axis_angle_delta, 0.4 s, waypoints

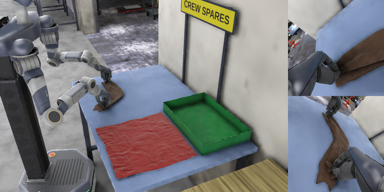R 389 -24 818, 0 0 -100, 52 85 0, 0, tips 15 44 122, 17 57 126, 4 52 124, -12 49 122, -28 50 109. L 395 286 818, 1 0 -100, -90 -43 -1, 0, tips 17 -44 122, 16 -57 126, 4 -52 124, -12 -48 122, -28 -50 109. Base. Camera 604 -1459 1724, 2 86 -51, 100 -4 -2

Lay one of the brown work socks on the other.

right position: -0.5 -0.8 -0.2; rotation: -0.69 0.71 0.12 0.4; gripper: 3.2; thumb: 0.0 -2.2 0.2; index: 0.4 1.3 -0.1; middle: 0.0 1.9 0.1; ring: 0.0 2.0 0.0; little: -0.1 2.1 0.0
left position: 0.0 0.0 -0.1; rotation: -0.10 0.97 0.20 0.3; gripper: 3.1; thumb: -0.3 2.2 0.3; index: 0.5 -1.4 -0.1; middle: 0.0 -1.8 0.2; ring: 0.0 -1.7 -0.1; little: 0.0 -2.1 0.0
base: 0.0 0.0 0.0
